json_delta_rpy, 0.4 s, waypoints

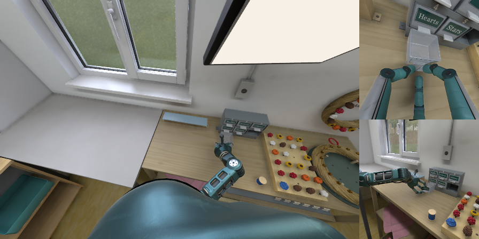R 347 -418 35, 45 -59 -68, -80 -60 -1, 20, tips 0 -18 152, 16 9 153, -16 9 152. Base. Camera 101 -26 772, 59 -21 -78, -33 -94 0

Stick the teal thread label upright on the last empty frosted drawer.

{"arm": {"position": {"x": 6.8, "y": -6.1, "z": -0.2}, "rotation": {"roll": 0.5, "pitch": 0.0, "yaw": 4.5}, "thumb": {"thumb_x": 0.0, "thumb_y": 0.0, "thumb_z": 1.0}, "index": {"index_x": 0.8, "index_y": 0.4, "index_z": 0.1}, "middle": {"middle_x": 0.1, "middle_y": 0.5, "middle_z": 0.0}}, "base": {"forward": -0.2, "left": 0.0, "turn_left": 0.0}}
